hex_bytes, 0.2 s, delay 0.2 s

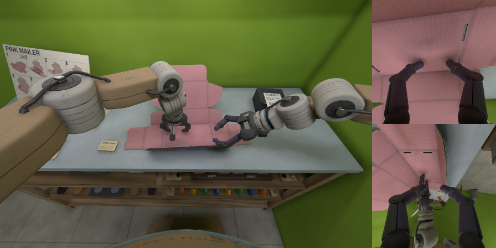R 109 428 310, -66 71 23, -15 17 -97, 30, tips 0 -25 146, 0 21 146. L -42 513 395, 0 96 28, -100 -1 1, 47, tips 0 34 146, 0 -30 146. Base. Head 0 50. Camera 532, 0 77 64, 100 0 0

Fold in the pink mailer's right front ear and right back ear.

9F271382172B6F3823BBD8008008008008008007FE80580280080080066F8007F28068007EE7FD800800800800800
